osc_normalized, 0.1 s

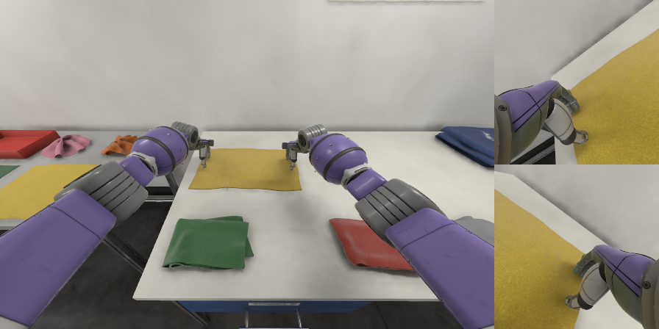R 742 -190 828, 2 0 -100, 100 -1 2, 48, tips 15 16 124, 21 78 125, 4 78 126, -13 79 122. L 756 185 829, 1 -1 -100, -100 1 -1, 47, tips 15 -16 124, 21 -78 125, 4 -78 126, -12 -79 122. Base. Head 0 40. Camera 182 0 1288, 76 0 -65, 0 -100 0

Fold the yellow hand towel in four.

[0.000, 0.000, -0.023, 0.000, 0.000, 0.000, 0.01, 0.000, 0.000, 0.000, 0.000, 0.000, 0.000, 0.000, 0.000, 0.000, 0.000, 0.000, 0.000, -0.001, -0.001, -0.024, 0.000, 0.000, 0.000, 0.01, 0.000, 0.000, 0.000, 0.000, 0.000, 0.000, 0.000, 0.000, 0.000, 0.000, 0.000, 0.000, 0.000, 0.000, 0.000, 0.000, 0.000]
